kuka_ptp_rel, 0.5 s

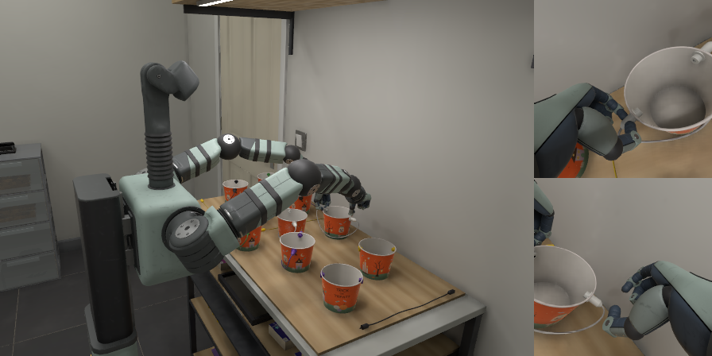R joints 118 3 33 60 9 -11 -18, 721 -19 135, 18 27 -95, 94 25 25, 14, tips 14 21 91, 14 58 92, 5 36 62, -9 34 55. L joints 111 12 52 54 46 -16 -20, 694 131 84, -6 -27 -96, -97 -21 12, 1, tips 17 -28 91, 16 -46 92, 5 -38 52, -8 -36 47. Torso joints 704. Base. Camera -183 -963 677, 47 82 -32, 87 -49 2

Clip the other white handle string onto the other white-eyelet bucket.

R: PTP_REL {A1 16.71, A2 13.39, A3 -1.03, A4 23.38, A5 7.56, A6 0.99, A7 0.50}
R: GRIP(14.3)
L: PTP_REL {A1 -0.21, A2 -0.03, A3 -0.05, A4 -0.14, A5 -0.15, A6 0.03, A7 -0.03}
L: GRIP(0.0)
SET_torso({t1 1.3})
